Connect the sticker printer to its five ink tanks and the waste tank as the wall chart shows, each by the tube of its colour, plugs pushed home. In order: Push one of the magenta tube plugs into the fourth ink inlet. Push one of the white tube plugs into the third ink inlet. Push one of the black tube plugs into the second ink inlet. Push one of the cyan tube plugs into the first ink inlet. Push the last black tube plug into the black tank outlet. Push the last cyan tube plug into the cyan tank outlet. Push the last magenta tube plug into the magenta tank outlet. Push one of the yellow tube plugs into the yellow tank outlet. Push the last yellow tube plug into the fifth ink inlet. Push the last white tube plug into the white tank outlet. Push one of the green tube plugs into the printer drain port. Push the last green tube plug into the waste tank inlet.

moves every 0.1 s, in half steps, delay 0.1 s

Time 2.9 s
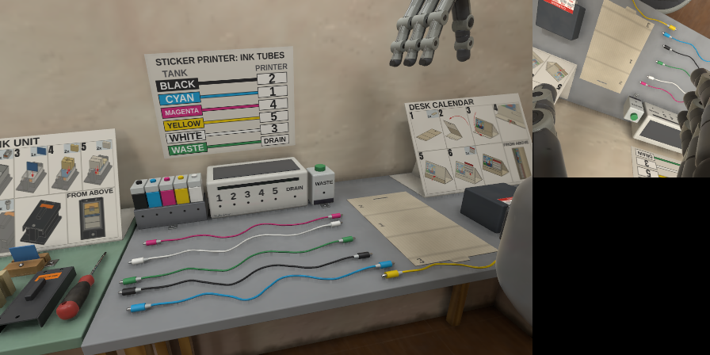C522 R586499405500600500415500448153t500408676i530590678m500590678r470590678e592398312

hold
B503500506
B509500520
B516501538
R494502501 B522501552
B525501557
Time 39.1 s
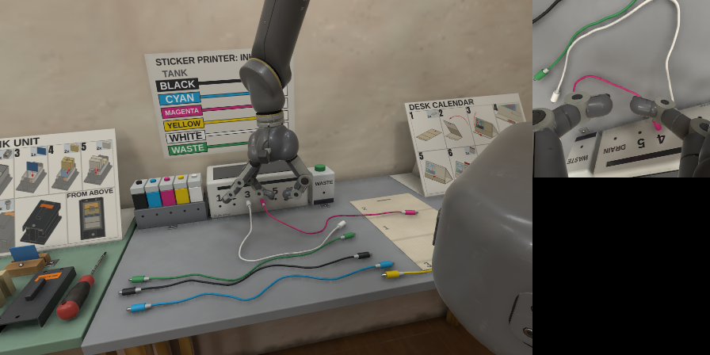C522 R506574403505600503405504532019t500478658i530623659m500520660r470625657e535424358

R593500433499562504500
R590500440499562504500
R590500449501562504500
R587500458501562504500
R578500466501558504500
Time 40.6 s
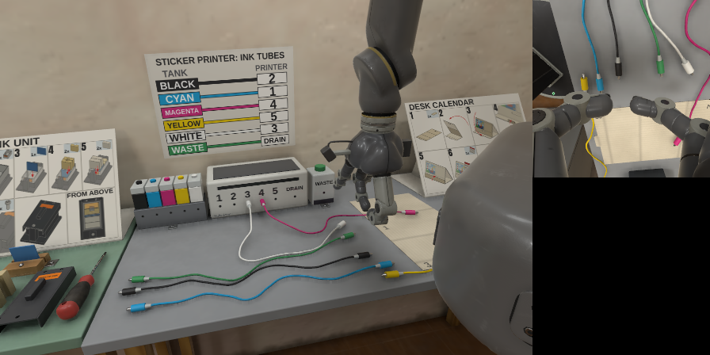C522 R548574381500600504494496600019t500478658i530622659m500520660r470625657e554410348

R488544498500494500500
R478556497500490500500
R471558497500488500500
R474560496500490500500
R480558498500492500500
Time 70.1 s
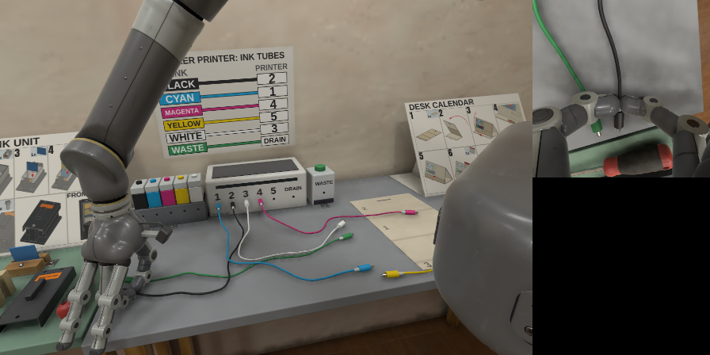C522 R430600358499600496479496402000t500486658i530621660m500508661r470621660e498459354

R500484500r500497503
R499468502500504500500
R499450504497512503500i500499501r500496503
R495440515494524506500i500498502r500499500
R491440535489538507500i500497502r500501499
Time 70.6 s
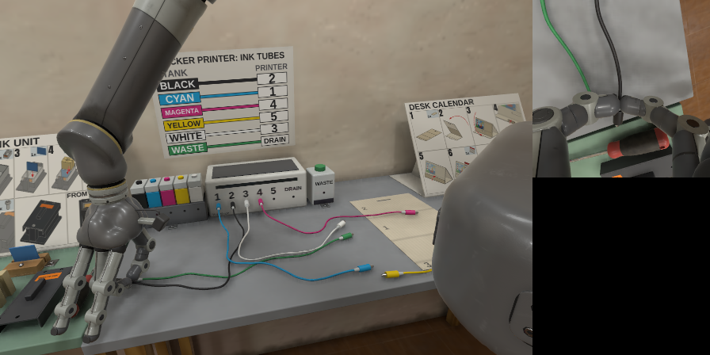C522 R429591359497600495473494404000t500486658i530617663m500508661r470616664e501454354

R484452551488548511500i500497502r500498502
R478472569487554515500r500496503
R475488580488558517500r500497502
R472498590490560518500r500501499
R470506593493558521500i500501500r500501499
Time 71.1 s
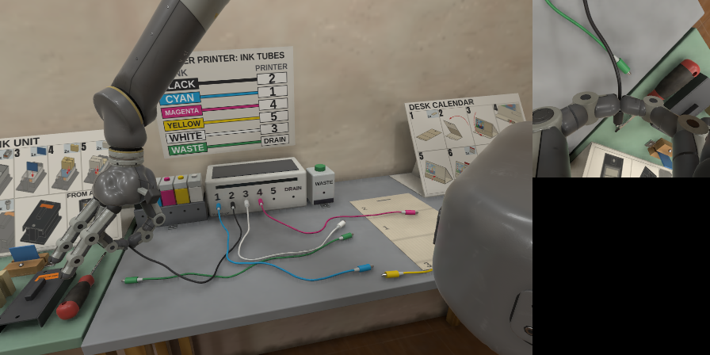C522 R423582376480598490432479430000t500486658i530614665m500508661r470614666e510451362

R472516596497556522500i500501499
R475524591498550518500i500501499
R479530579501540515500i500501499r500501499
R484532564503530511500i500501499m500493496
R489530547501520509500t500505498r500499500
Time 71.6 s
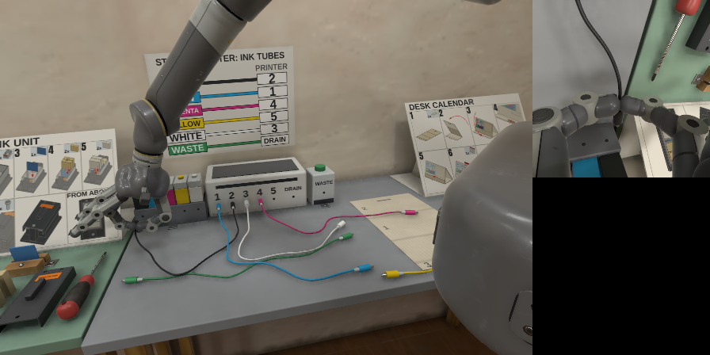C522 R415588400463593500412465467000t500486658i530615664m500508661r470615665e511460368

R495522530503512505500t500505497i500498501m500492495r500498501
Ri500498502r500498502
Rt500506497i500498502m500491495
Rt500506496i500497502m500490494r500497502
Rt500507496i500494504m500489494r500494504
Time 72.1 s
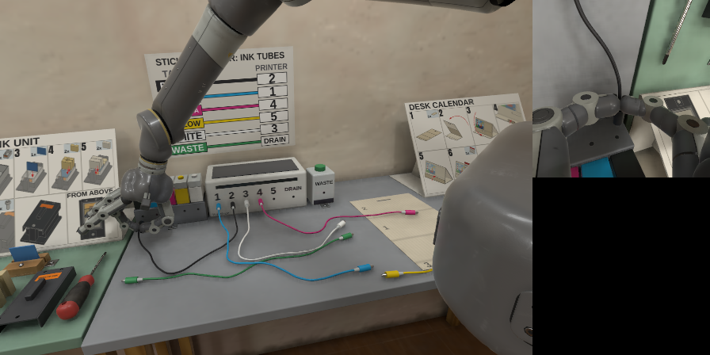C522 R414591405460592504411463474000t500487658i530614666m500508661r470614666e510465369

R499500502i500493505m500488493r500492505
R498498506i500492505r500492505
R499496510i500492505r500492505
R498498512r500492504
R498498512i500495503r500494503
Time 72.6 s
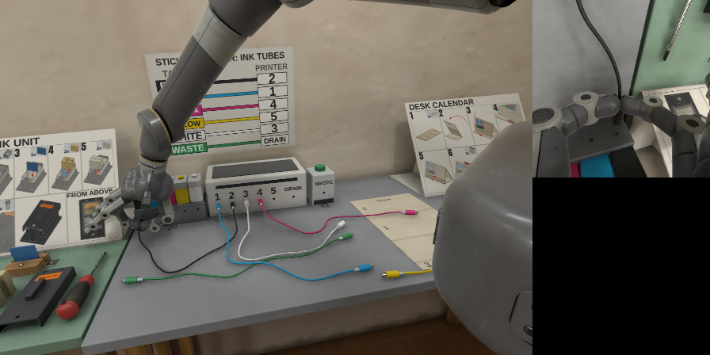C522 R414591407460592504411463474000t500487658i530603673m500508660r470603673e510466369

R499496510r500495502
R499496510r500496502
R497498510
R497500510i500499500r500497501
R497502510
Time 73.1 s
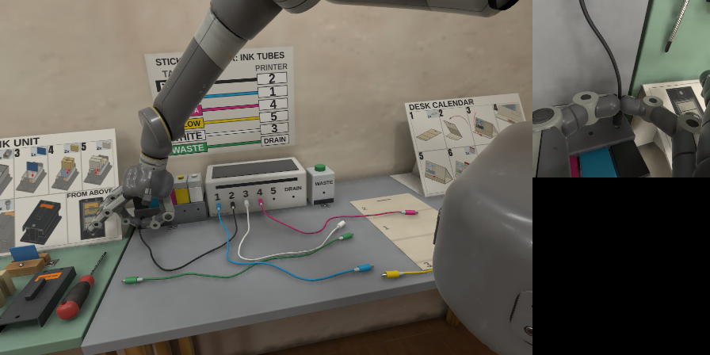C522 R413590410460592504411463474000t500487658i530599675m500508660r470596676e511467370

R498504508i500499500
R495504509i500498501
R497502510502498501500i500497501
R499498510t500508495m500487492
R499496510502496501500t500510494m500484490
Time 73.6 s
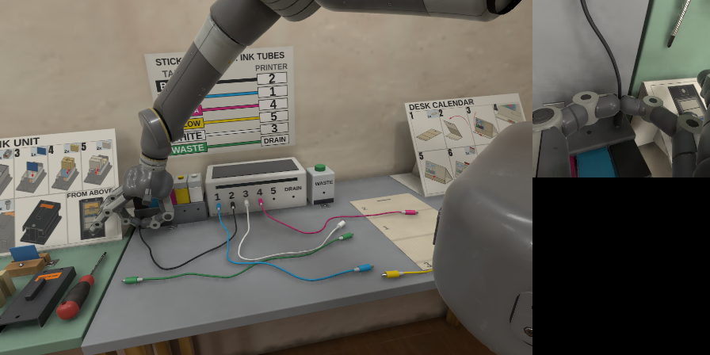C522 R412591411460592504411463473000t500487658i530596676m500508661r470594676e510470371

R496496511504494501500t500511493m500482488
R496494511504494501500t500513492m500480487
R498494514504492501500t500514491m500478485
R497494516504492501500t500516490m500476483
R496494518
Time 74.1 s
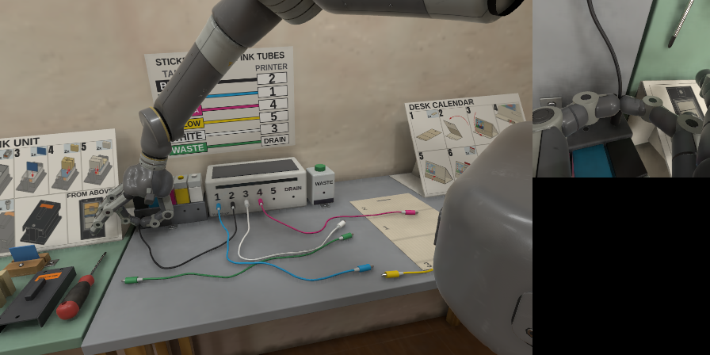C522 R412591412460592503413463467000t500487659i530595676m500507660r470594676e511471371

R496494520
R498494520t500516489
R498494520t500515490m500477484r500501500
R499494516t500513492i500502499m500481488r500503499
Rt500510493i500504498m500484490r500505498
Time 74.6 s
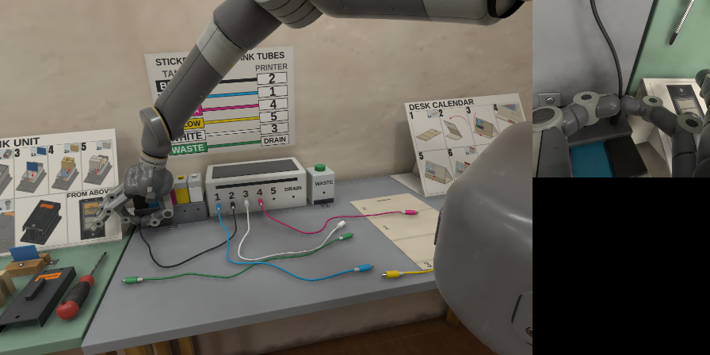C522 R411591413460591503414463466000t500487659i530595676m500507660r470595676e511472372

Rt500508495i500507497m500487493r500507497
Rt500506496i500509495m500491495r500509495
Rt500504498i500511494m500494497r500511494
R500496513t500503497i500510494m500495497r500510494
R501500503t500499498i500512492m500502498r500512492
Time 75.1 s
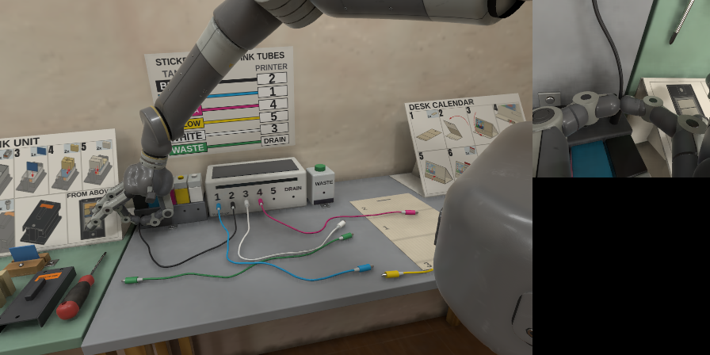C522 R411591413460591503414463466000t500486659i530606670m500508661r470607670e511472372

R503502499500500500500t500494499i500514490m500509499r500514489
Rt500492499i500513490m500512500r500513489
R501500498i500509493m500511501
Rm500506500
Ri500502498m500502500r500501500
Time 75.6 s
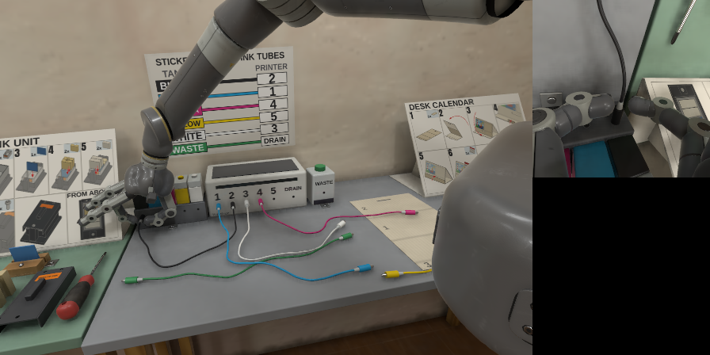C522 R412591413460591503414463466017t500479658i530624658m500519660r470623657e511472372

hold
R503498499r500501500
R509482492500502500500
R517466485500506500500
R534454477499516496500r500499500
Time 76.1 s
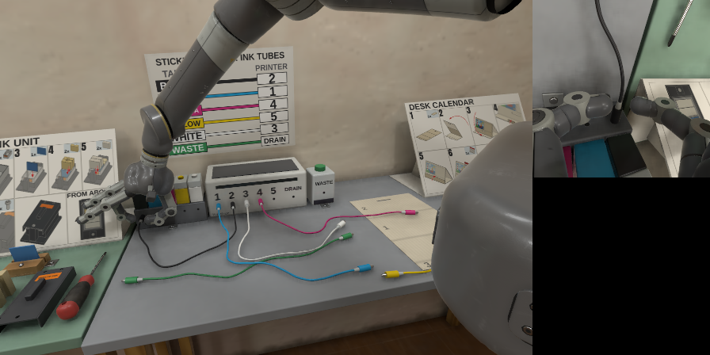C522 R413589412459591504413463467019t500478657i530625657m500520660r470625656e512469372

R555452473498528493500
R577454470497536491500
R598462470495542490500
R610470470495544490500r500501500
R615478467495542488500
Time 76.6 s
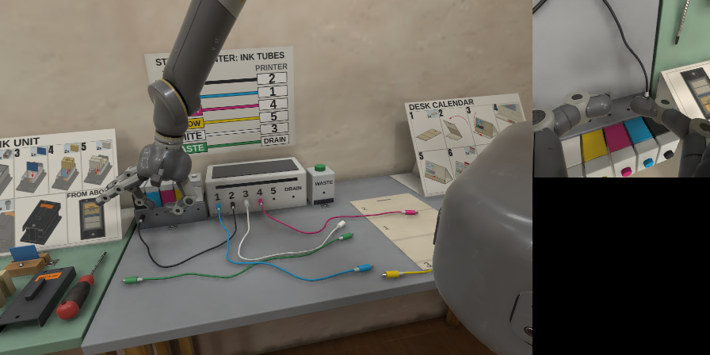C522 R433577405468594513405468497019t500478658i530625657m500520660r470624657e515444362

R616486465495540490500
R616490465493538489500
R618494464493538489500
R617498462492536491500
R616500459492534493500
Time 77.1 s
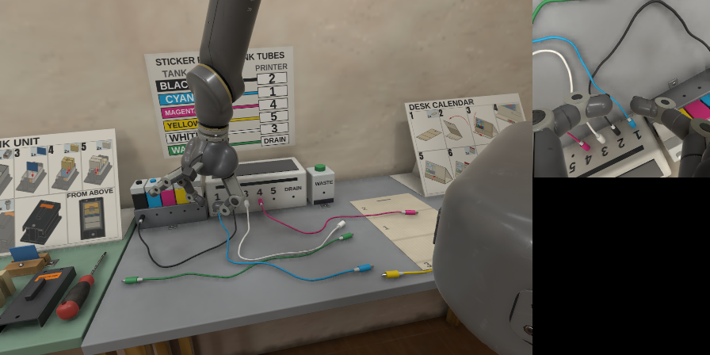C522 R466574396481596518409475533019t500478658i530625657m500520660r470625657e520426348

R615500461492536493500
R616500464492536493500
R615502461492534493500
R615502461492536493500
R615500463491536495500
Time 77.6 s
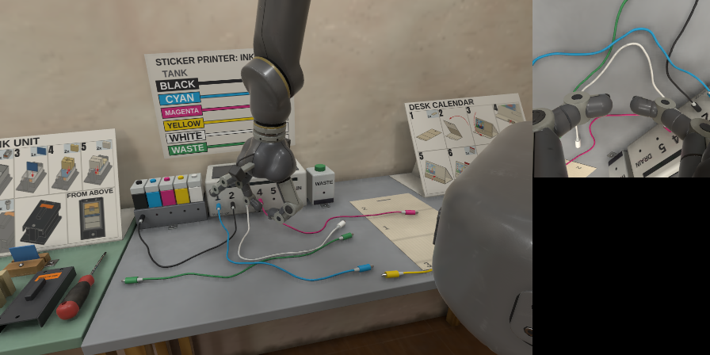C522 R498574385491598516425483564019t500478658i530625657m500520660r470625657e528416342

R615500463490536497500
R616502464490538497500
R612500464490538497500
R605500466490536497500
R591500470490534499500
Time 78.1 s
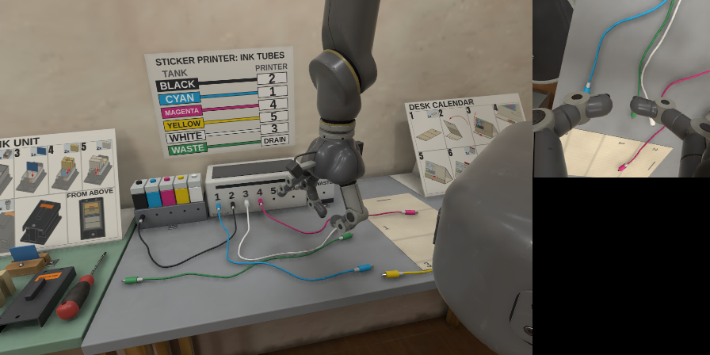C522 R530574375497599510452490587019t500478658i530625657m500520660r470625657e541410343

R572500477492532499500
R549500484492528499500
R528500490494522498500
R511502497496512499500
hold
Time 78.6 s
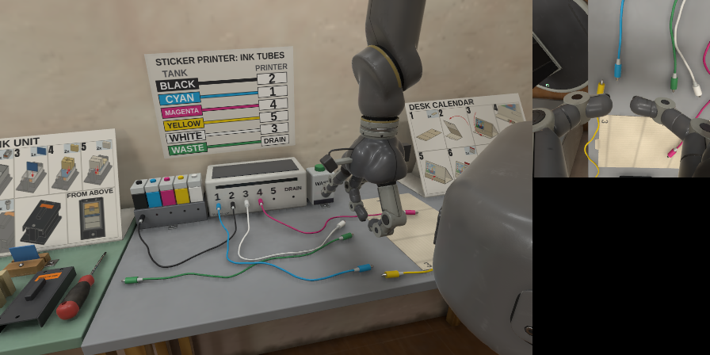C522 R545574370499600504476496597019t500478658i530625657m500520660r470625657e552408345

R500500500
hold
R500502500
R496520499
R490540499
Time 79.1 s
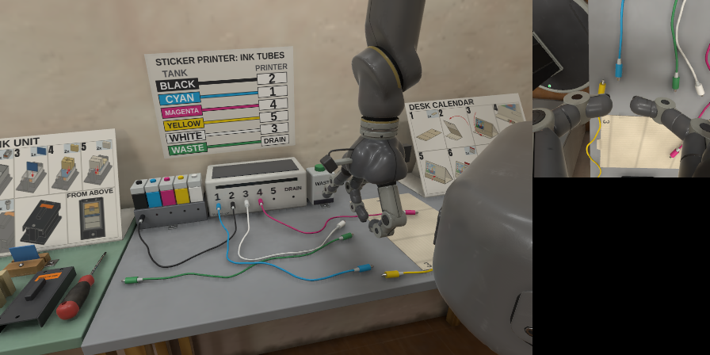C522 R545574370499600503477497597019t500478658i530625657m500520660r470625657e552409345

R480554498
R473560493503502499500
R475562492
R482558496
R492550499
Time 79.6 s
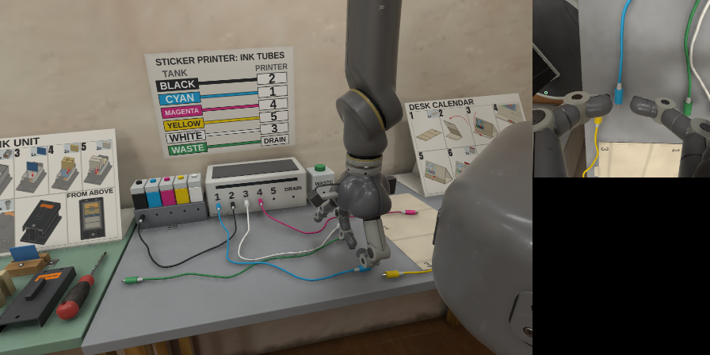C522 R539590369500600504477496597019t500478658i530625657m500520660r470625657e543421358

R498540499
R501528498
R501520498t500504500m500496500
R500512500t500505500m500495500
R500506500m500495500
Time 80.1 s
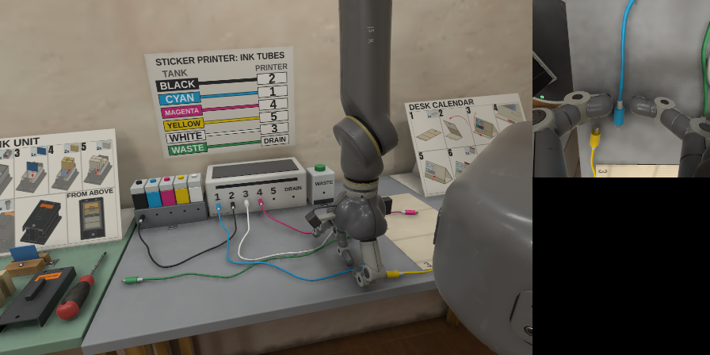C522 R539599369500600504477496597016t500479658i530625657m500519660r470625657e540431367

Rt500504500m500495500
Rt500503500m500495500
Rt500503500m500495500
Rt500504500m500495500
Rt500504500m500495500
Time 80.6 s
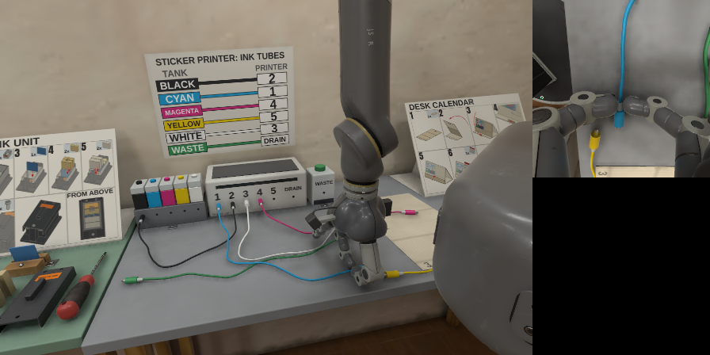C522 R539600369500600504477496597004t500484658i530625657m500511660r470625657e540432368

Rt500504500
Rt500502498i500499501m500495497
R500490500t500503498i500496503m500494497r500498502
R500476500500498500500i500494505r500497503
R492458499502490501500i500494505r500496503
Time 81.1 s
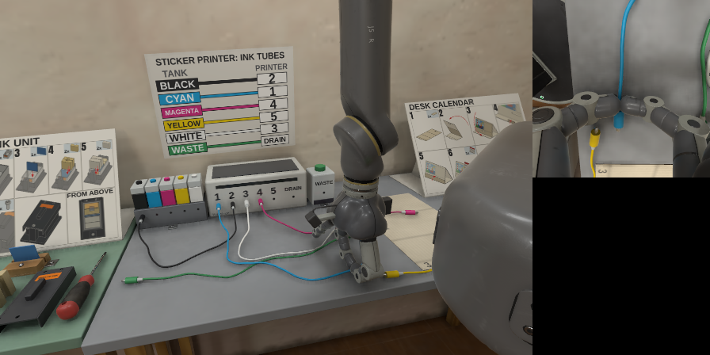C522 R538598369500600504477496597000t500487658i530622659m500508660r470624658e540431367

R479444502504482499500t500504498m500494497r500497503
R451440508507470498500i500496504m500493496r500497502
R424446514509462499500i500496503m500492496r500495504
R399458520510456501500t500505497i500495503m500492495
R383468526512454502500t500506497i500499501m500491495r500494504
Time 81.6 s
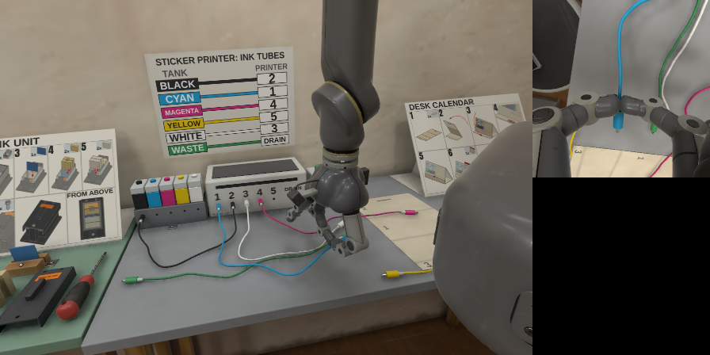C522 R526584371498599510453490588000t500487658i530615665m500508660r470618663e535418351

R376480528512454502500i500497502m500490494
R375490532511456504500t500507496r500496503
R376496534511456506500i500498501m500488493r500497502
R376500534511458506500t500508496i500497502r500496502
R376500534508458507500t500508495i500497502m500487492r500496502
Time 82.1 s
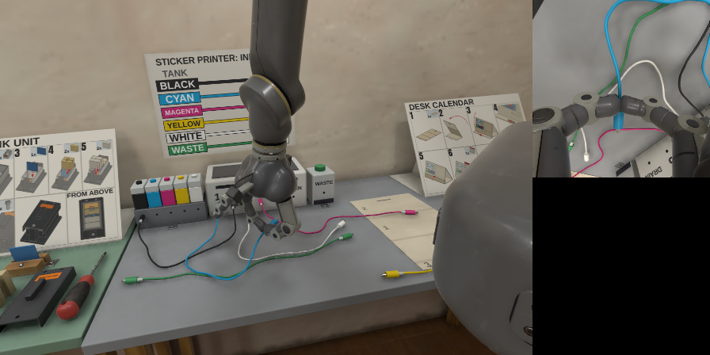C522 R491580380489598518421480558000t500487658i530612667m500508660r470611667e521419340

R378502535508458509500
R380502542508458509500t500509495i500496502m500485491r500498502
R380504542507458511500
R379508543507458511500t500510494i500497502m500484490r500497502
R382512549507458513500t500511493i500498501m500483489r500497502
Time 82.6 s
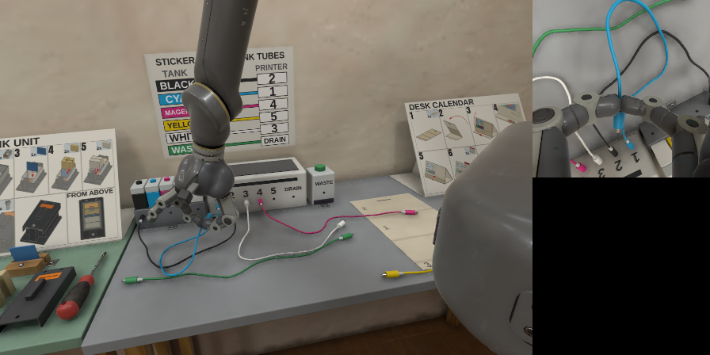C522 R456581389475595517406472521000t500487658i530606670m500507661r470607670e515428347

R387518550505458512500i500497502m500482488r500497502
R395522553505458512500
R414528552504464514500t500512492i500497502m500481487r500497501
R436532549502468513500
R459532542501476509500t500513492i500497501m500480486r500497501
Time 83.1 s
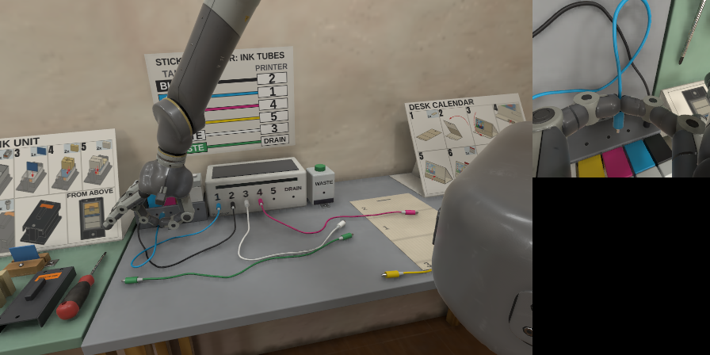C522 R428587402462592508408464483000t500487658i530603672m500508661r470603672e515449365

R478526535500484506500
R492516518500490506500t500514491i500497501m500478485r500497502
hold
R502500501t500515490i500497502m500477483r500497502
hold
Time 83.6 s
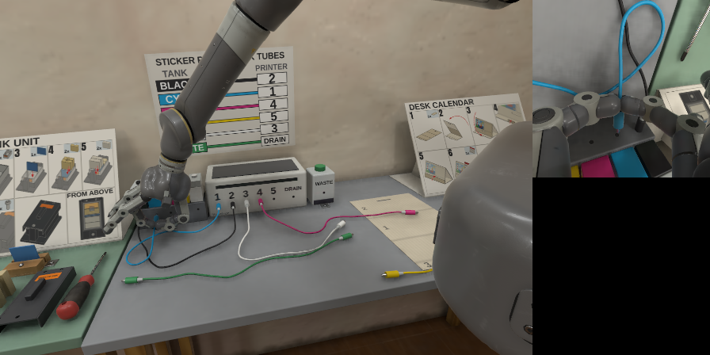C522 R423591408458590504412460473000t500488658i530599674m500508661r470599674e519462375

Rt500516490i500497502m500476483r500497501
R501498504492498498500
R501496509485494495500
R500494513480494496500i500498500m500475482r500499501
R501494511480494496500
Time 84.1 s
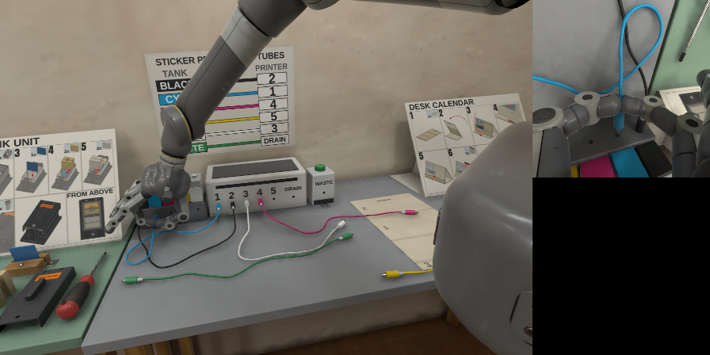C522 R423591409460591496412460474000t500488659i530596676m500508661r470596676e521465377

R501494511480492496500
R499496510480492496500
R499496510480494496500
R499496508482494496500
R498498508489496496500
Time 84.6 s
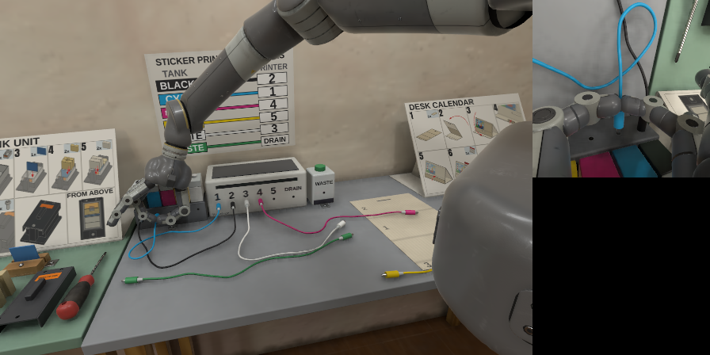C522 R423589411464591477412459475000t500488659i530594676m500508661r470595676e521478380

R496502507
R496506507500500500500
R496508507
R495508509
R496508511
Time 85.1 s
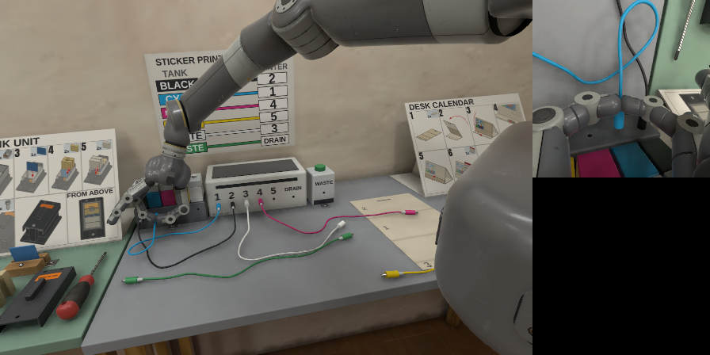C522 R422590413465591475412460476000t500488659i530594676m500508661r470595676e518484379

R496506511501496503500
R496504513511498504500
R496502513519498506500
R496498511523498507500
R498494512524500510500
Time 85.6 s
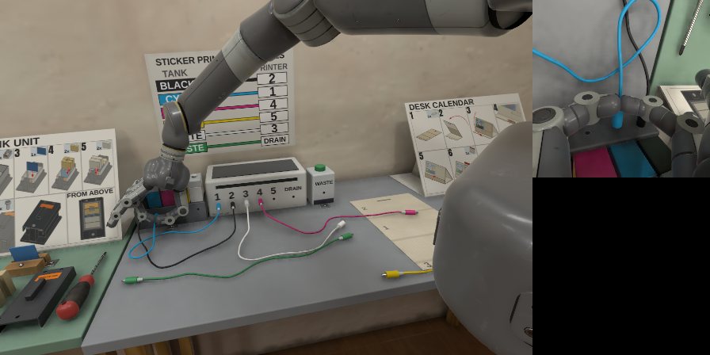C522 R421591414463592486413460471000t500488659i530594676m500507661r470595676e520478379

R498490514524500510500
R498488518517500507500
R498488520509500505500
R499490523t500517488m500475482r500499500
R498488525
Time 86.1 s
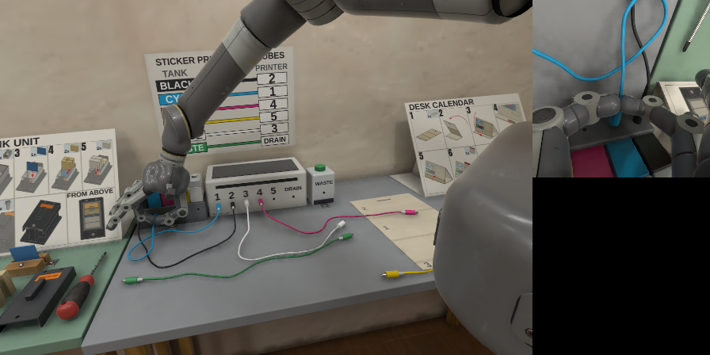C522 R421591414458591498415460466000t500487660i530594676m500507661r470595676e521471379

hold
hold
hold
R501492517
R501496509502500501500t500515489i500504499m500478484r500504498
R502500501t500504495i500516492m500492492r500516491
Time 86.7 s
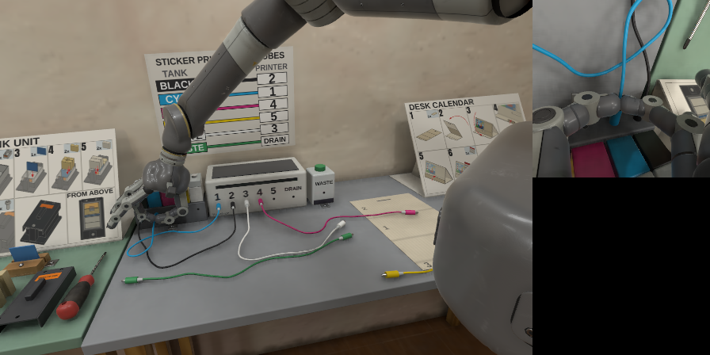C522 R421591415458591497415459466000t500487660i530594676m500507661r470594677e521471379

R503500499t500493499i500524486m500508498r500522487
R503500499500500500500t500491498i500521487m500512499r500524484
Rt500490499i500515488m500514500r500518487
R500500500t500494500i500509493m500509501r500510492
Rm500503500
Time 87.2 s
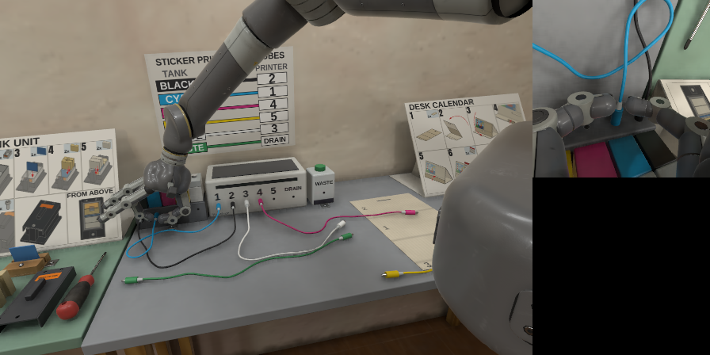C522 R421591415458591497415459467014t500480658i530620661m500517660r470621660e522471379

R501496498500502500500
R510484488501506498500m500499500
R524472478501512498500
R547466471501524496500t500501500
R571470468500532494500
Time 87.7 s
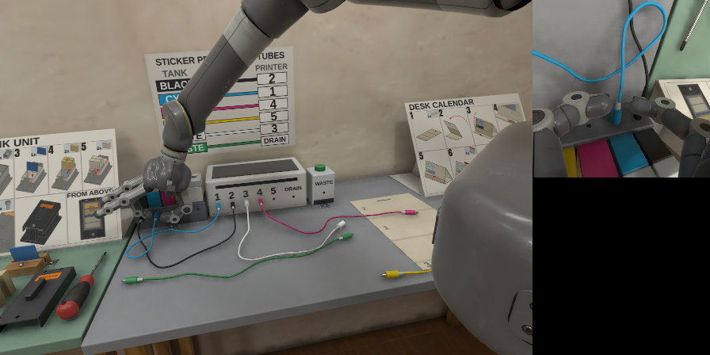C522 R423588412458591499413460471020t500477658i530625657m500520660r470625657e522464377

R591474464499538491500
R608480465497540491500
R617484468497540491500
R624488474497540491500
R623492476496540492500
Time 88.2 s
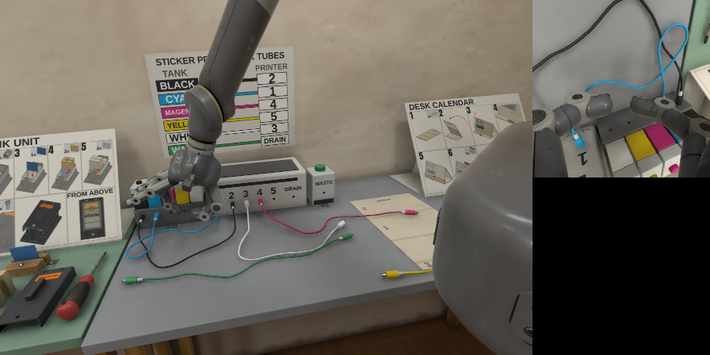C522 R450581404466593512406466504018t500478658i530625657m500520660r470625657e525438365

R624496481494538492500
R625498483494536492500
R626500487494536492500
R626500492494536492500
R626500498494536492500
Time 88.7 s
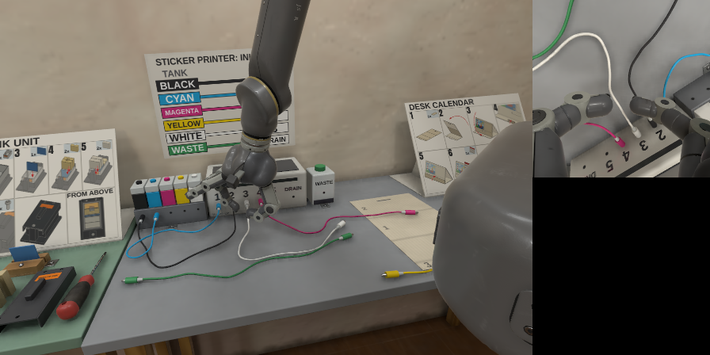C522 R485580399477596518413472539018t500478658i530625657m500520660r470625657e532425357

R627500503494536494500
R625500508494536494500
R624502512493536496500
R624500518493538496500
R625500523493538496500
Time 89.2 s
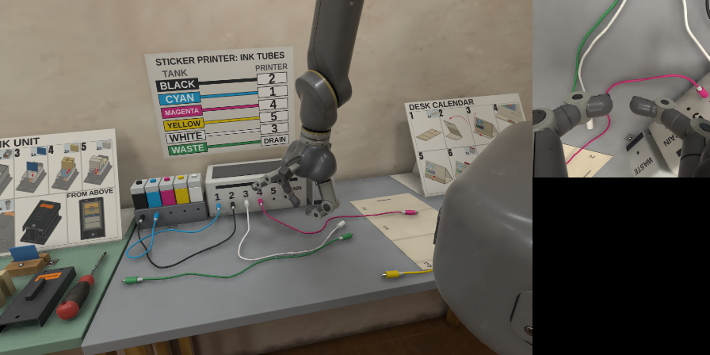C522 R520580401488597519431478569018t500478658i530625657m500520660r470625657e545419358

R624500527493536496500
R623500530492538498500
R623500537492538498500
R621500541492538499500
R619500542492540499500
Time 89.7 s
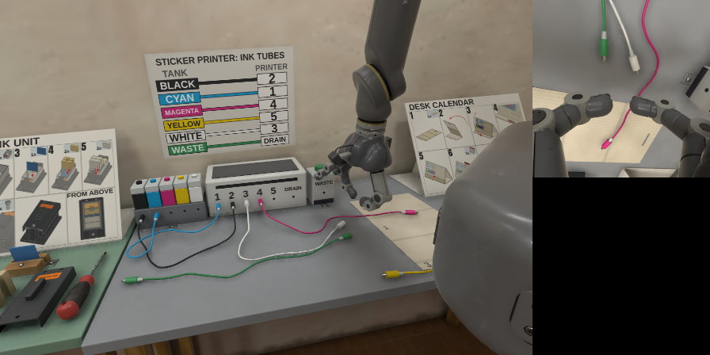C522 R554580409497599515460485590018t500478658i530625657m500520660r470625657e562420362

R614500543492542499500
R608498545492542499500
R592500540492540499500
R575500534493536502500
R550500522496528501500
